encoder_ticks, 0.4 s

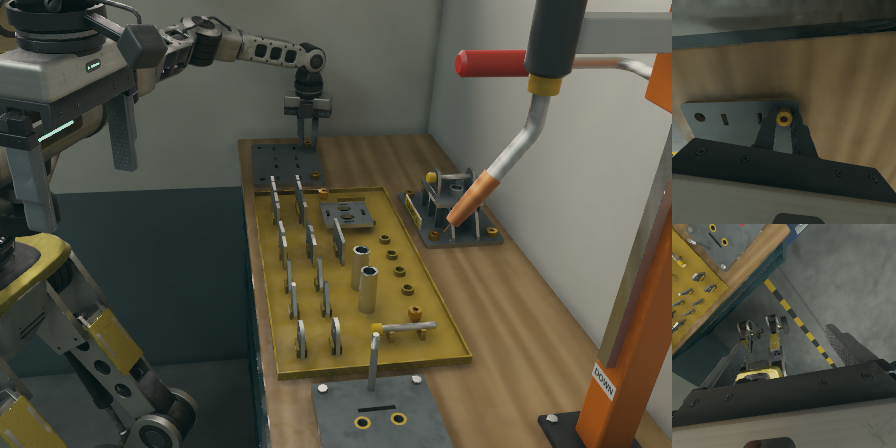R joints -11 140 39 97 142 -99 34, 349 -257 396, 0 0 -100, 0 -100 0, 110. L joints 87 91 -110 45 106 -74 50, 232 743 26, 0 0 -100, 99 15 0, 20. Torso joints 340. Base. Camera 683 -681 653, -22 84 -50, 96 27 4
1924,3637,2494,3149,3660,917,2438,110,3039,3086,800,2558,3259,1204,2617,20,340,0,0,2048

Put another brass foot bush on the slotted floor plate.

1924,3637,2494,3149,3660,917,2438,110,3039,3089,800,2562,3258,1207,2620,42,340,0,0,2048
